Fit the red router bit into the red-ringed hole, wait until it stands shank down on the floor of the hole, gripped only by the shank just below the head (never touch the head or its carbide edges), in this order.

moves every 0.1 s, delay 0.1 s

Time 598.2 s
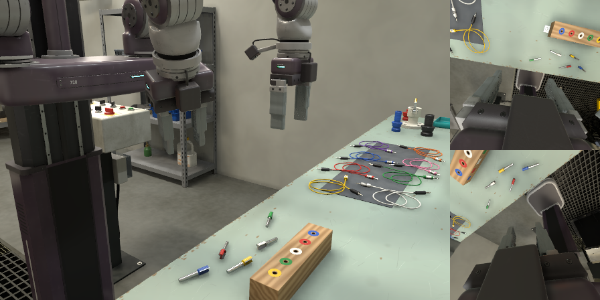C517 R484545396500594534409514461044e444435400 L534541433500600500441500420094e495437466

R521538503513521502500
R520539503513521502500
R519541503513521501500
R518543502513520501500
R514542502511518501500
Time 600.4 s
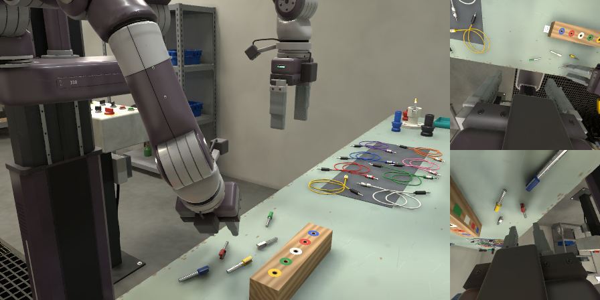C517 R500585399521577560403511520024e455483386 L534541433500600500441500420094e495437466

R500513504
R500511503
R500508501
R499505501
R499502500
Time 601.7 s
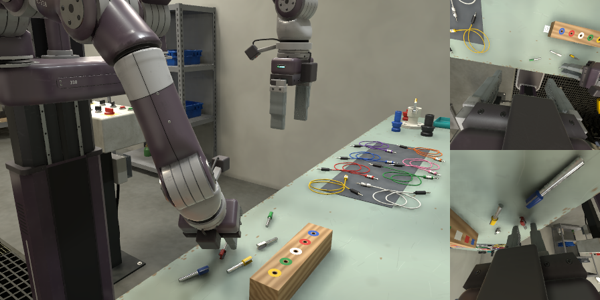C517 R500592400521577560403511520024e455490387 L534541433500600500441500420094e495437466

hold
hold
hold
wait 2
R501489500497498499500
R504479499494496498500
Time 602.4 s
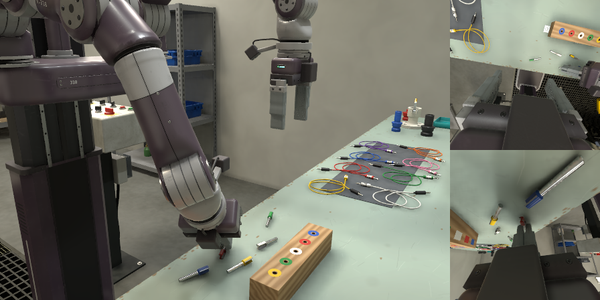C517 R500592400521577560403511520005e455490387 L534541433500600500441500420094e495437466

R509475497487492495500
R514477496482488493500
R517479495479486492500
R517482495479486492500
R517485495478486491500
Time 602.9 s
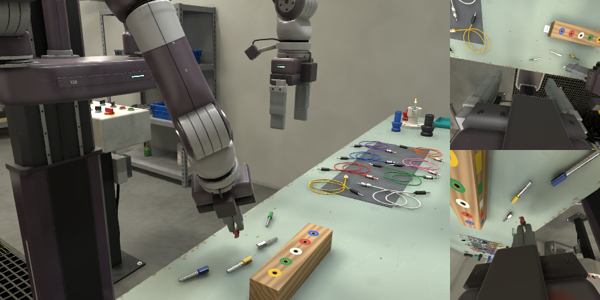C517 R507580397521589539403525495005e458471395 L534541433500600500441500420094e495437466

R517487494478486491500
R517489494478487491500
R517491495479487491500
R517492495479487491500
R516493495478487492500
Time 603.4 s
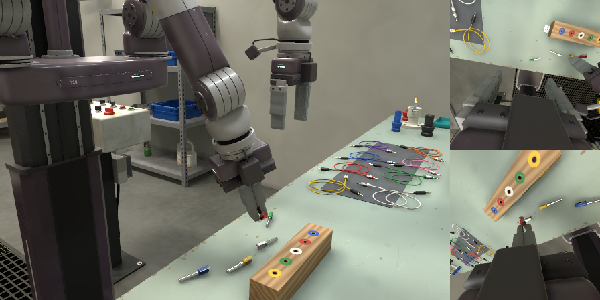C517 R517574394531595509414532459005e460463405 L534541433500600500441500420094e495437466

R516495494478486491500
R516496494478486491500
R515498494478487491500
R515499495478487491500
R514501494479487491500
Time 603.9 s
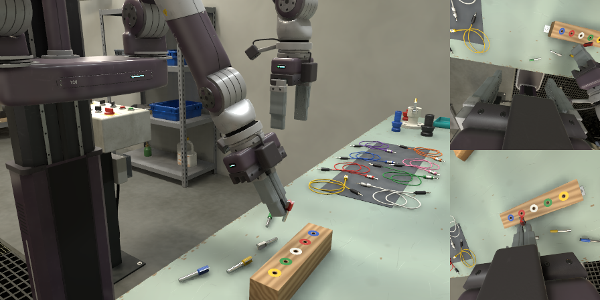C517 R526573391546588484432523431005e461464411 L534541433500600500441500420094e495437466

R513503495479487491500
R511505496481488492500
R508506497484490493500
R504507498489493495500
R501508498494496497500
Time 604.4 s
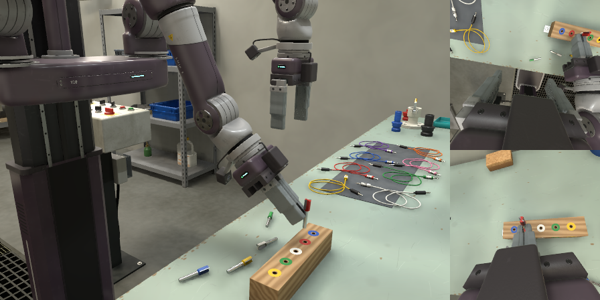C517 R533575389563571469453504412005e463473415 L534541433500600500441500420094e495437466

R500506499
hold
hold
hold
R498499500
hold
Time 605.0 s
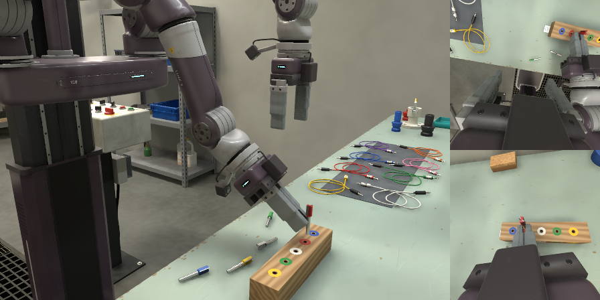C517 R534577389566567468456500410005e464476415 L534541433500600500441500420094e495437466

R498499499
hold
R498499500
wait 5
R498501501
R498502501
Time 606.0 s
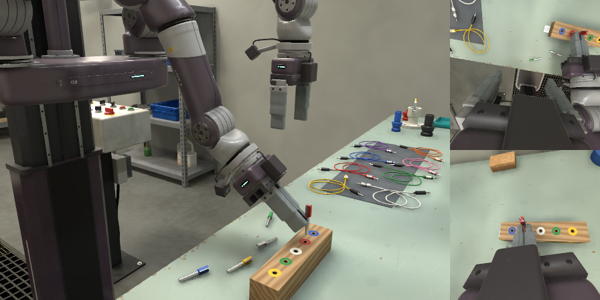C517 R533577388566567468456500410005e464476414 L534541433500600500441500420094e495437466

R498504501
R498505501
R499504501
R499503501
R499503501
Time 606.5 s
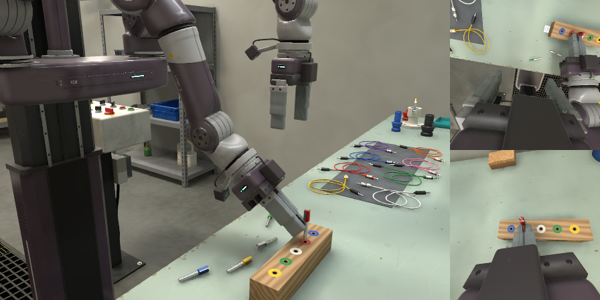C517 R533580389566567468456500410005e464478415 L534541433500600500441500420094e495437466

R499503500
R499502500
hold
R498501500
hold
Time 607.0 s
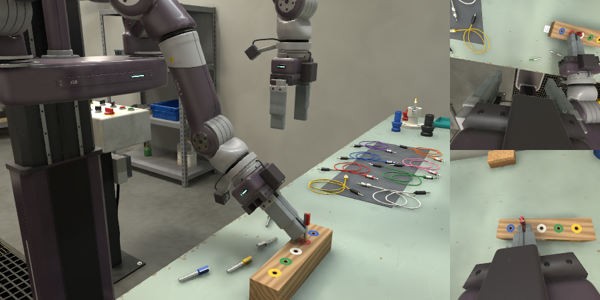C517 R533581389566567467456500410005e464480415 L534541433500600500441500420094e495437466

hold
hold
hold
hold
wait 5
R499498500500500500540
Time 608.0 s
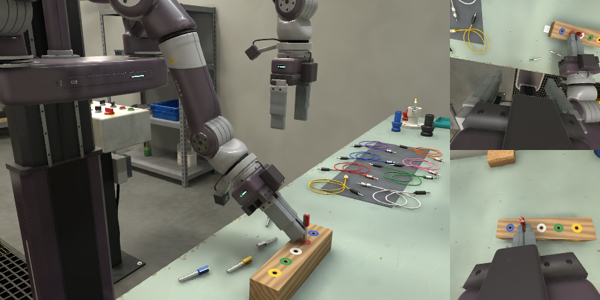C517 R533582389566567468456500410005e464480414 L534541433500600500441500420094e495437466

R499498500500500500540
R499499500500500500540
R499499501500500500540
R499499501500500500540
R499499500500500500516
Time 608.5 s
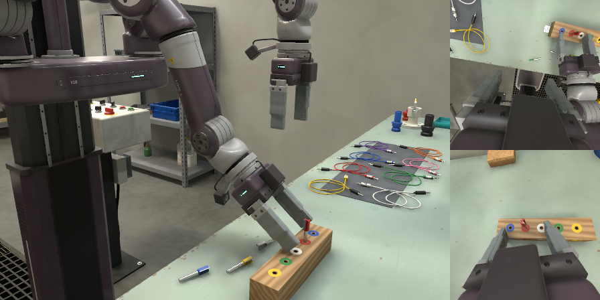C517 R533581389566568468456500410087e464480415 L534541433500600500441500420094e495437466

hold
hold
hold
hold
R493493503
